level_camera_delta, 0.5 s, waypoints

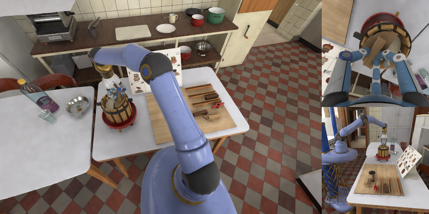R -249 595 513, 6 100 0, -98 6 -17, 11, tips 0 -21 147, 7 7 144, -6 7 144. Base. Head -13 54. Camera 833, 0 81 58, 100 0 0

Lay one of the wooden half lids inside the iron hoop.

R498515499500500499489t500514494i492491494m508491494
